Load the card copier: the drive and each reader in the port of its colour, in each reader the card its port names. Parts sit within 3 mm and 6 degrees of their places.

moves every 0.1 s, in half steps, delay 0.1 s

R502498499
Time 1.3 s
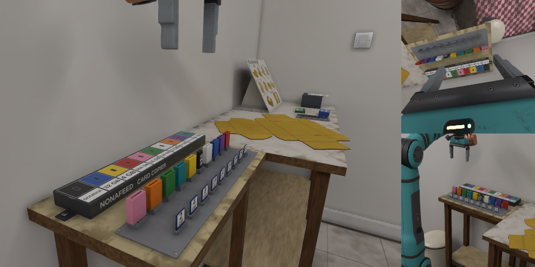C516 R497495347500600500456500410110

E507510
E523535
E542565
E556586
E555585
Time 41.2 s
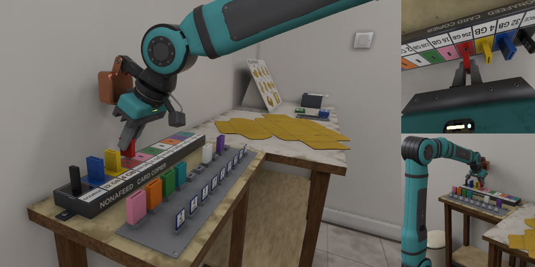C516 R461545379455587522456500410011

R502512499
R502516499
R502518499
R502522499
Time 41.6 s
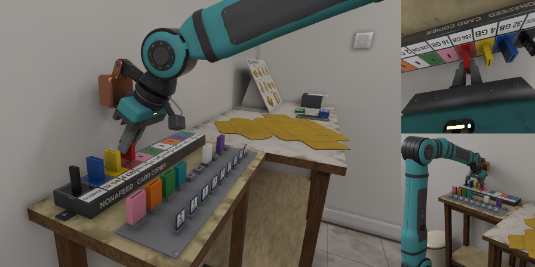C516 R461547379455587522456500410011

R502524499
R502522499
R502522499
hold
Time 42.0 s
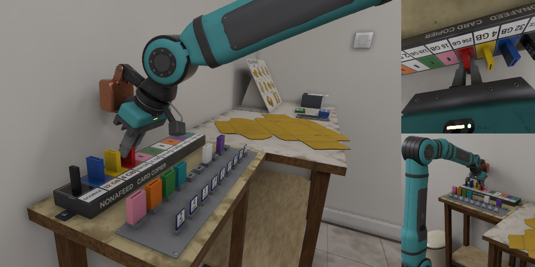C516 R461549379454586522456500410011

R502514499
R502506499
R502498499
R502494499
R502492499
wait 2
R502492499500500500514
hold
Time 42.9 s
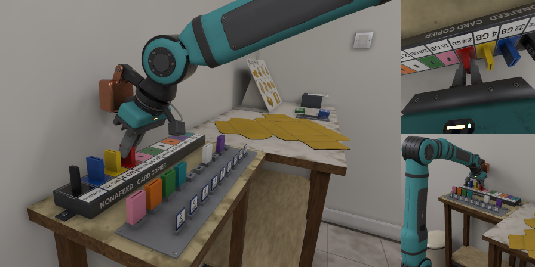C516 R461549379455587522456500410011

hold
hold
R503498501
R503492501
R503484501
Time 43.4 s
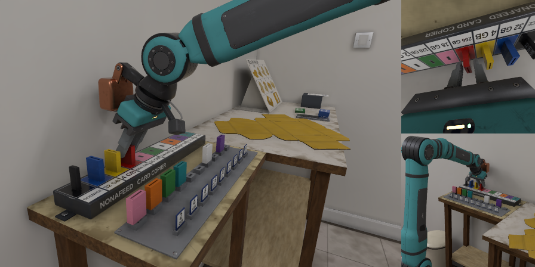C516 R461548379455587522456500410025

R502464499500502500500
R502446499500508500500
R504442494500520500500
R505452488500534500500
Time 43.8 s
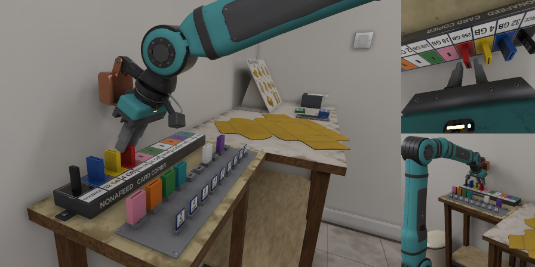C516 R461544379455587522455500411025

R510468476500546500500
R514480466500550500500
R520486452500552500500
R525488443500552500500
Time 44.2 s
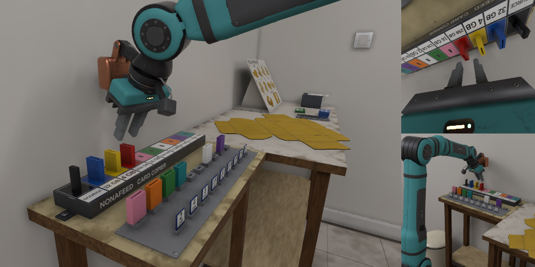C516 R462538376461587532437500423025

R527490436500552500500
R529492435500552500500
R527494435500550500500
R529496435501550498500
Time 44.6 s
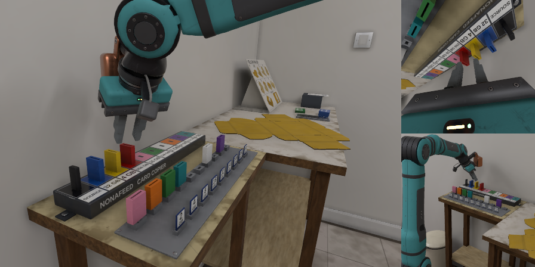C516 R466536366472587542417499445025

R527496435501552498500
R528498436501552498500
R527500435498552499500
R528504435498552499500
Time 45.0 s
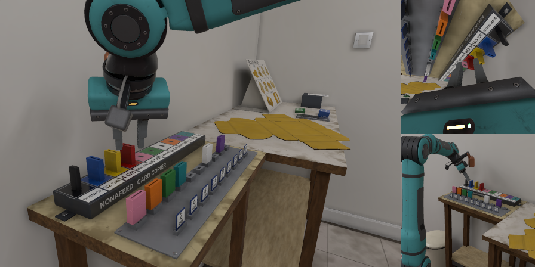C516 R471536355485586548404500471025

R529504435498552500500
R529506435500552498500
R528510440500550498500
R524518444500550498500
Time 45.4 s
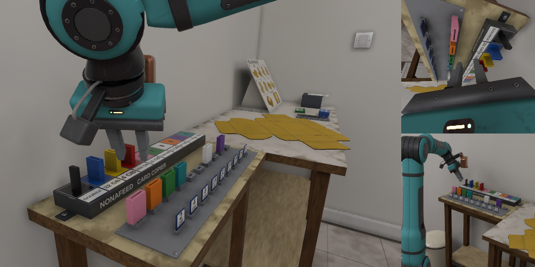C516 R475536344500586550400499501025

R520530454498552498500
R515538467498550498500
R510536481498544498500
R506526492497534499500
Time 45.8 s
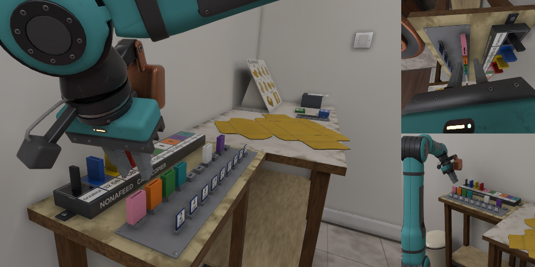C516 R478541336515586548404500530025

hold
hold
R503498501500502500500
hold
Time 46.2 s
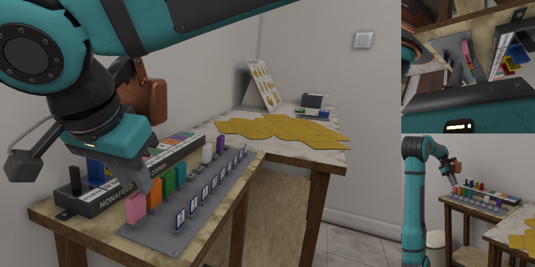C516 R479544335522587545410500543025

hold
hold
R503498501
hold
hold
R504498503
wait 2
R503504501
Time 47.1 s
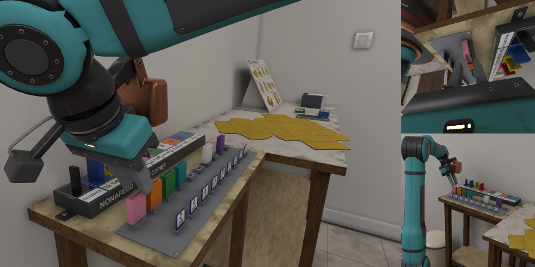C516 R479544335522587545410500544025

R501514502
R501526502
R501534502
R503534501
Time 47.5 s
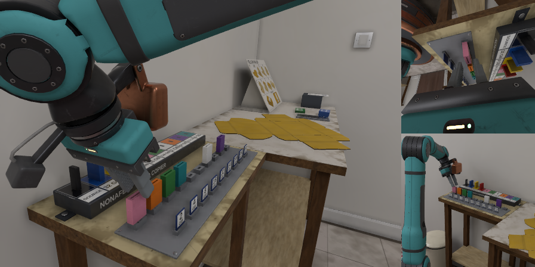C516 R479546335522586545410500544025

R503530501
R503520501
hold
hold
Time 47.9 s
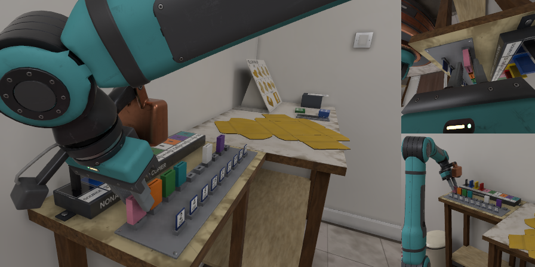C516 R479552335522586545410500544025

hold
R503496501500500500475
hold
hold
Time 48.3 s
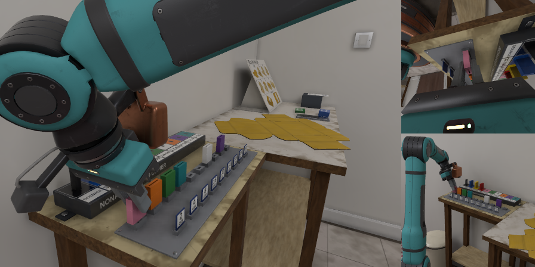C516 R479552335522586545410500544011

hold
R503496501
R503490501
R503478501
R503454501500494500500
R501430502500486500500
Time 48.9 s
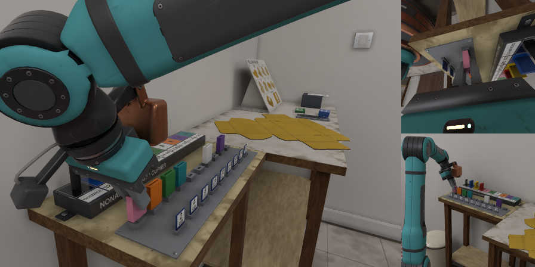C516 R479551335522586545410500544011

R500410509500472500500
R498404516500460500500
R494420533500452500500
R491440549501450502500
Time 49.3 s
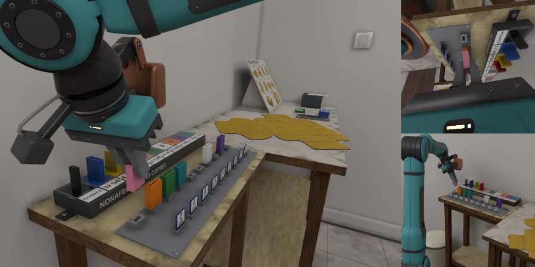C516 R478537337515587548404501529011

R486464568501450502500
R484478580500450502500
R483486586500448502500
R481492589500448502500
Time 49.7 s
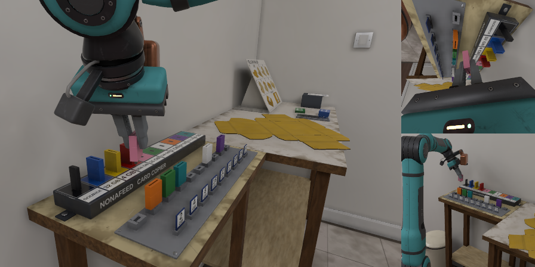C516 R476531348501587550400501500011

R483492589500448502500
R482494591502448502500
R483498590502448502500
R482500590501448502500
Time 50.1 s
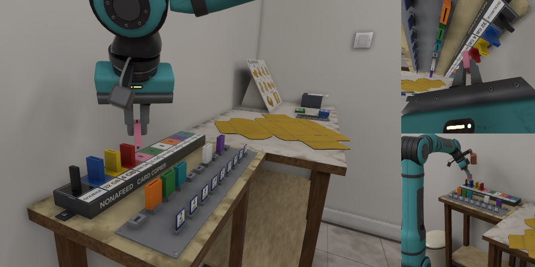C516 R472530362486587548404501471011

R484500590499448502500
R482500591499448502500
R484502586501448503500
R484506582501450503500
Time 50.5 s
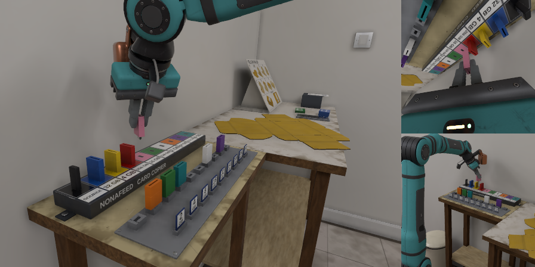C516 R469531377472587541417500444011

R486518567500450503500
R490532552500450503500
R493552533501448501500
R499564517501450502500
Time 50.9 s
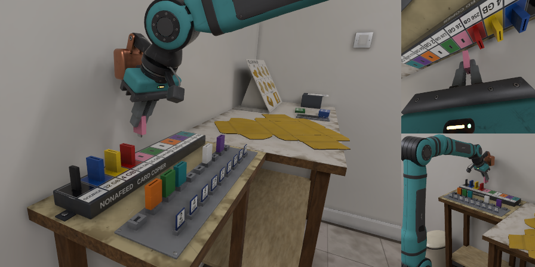C516 R467535388461587531437500422011

R499558506500462500500
R500542500498474501500
R500520500
R502508499
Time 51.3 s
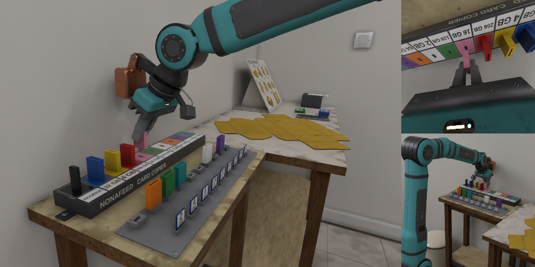C516 R466544389455586522455500411011

hold
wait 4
R501498497
hold
hold
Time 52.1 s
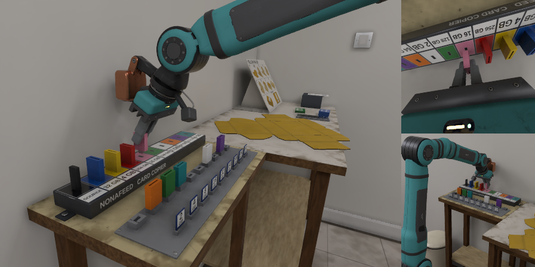C516 R466545389455586521456499410011

R502496499
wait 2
R502502499
R502508499
R502514499
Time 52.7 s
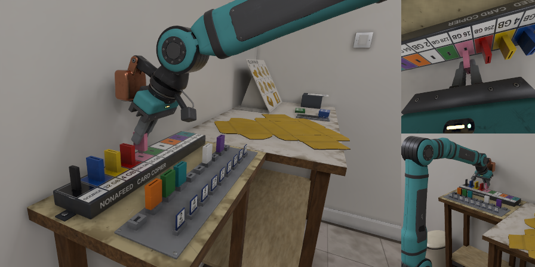C516 R466544389455586521456499410011

R503516501
R503520501
R503522501
R502524499
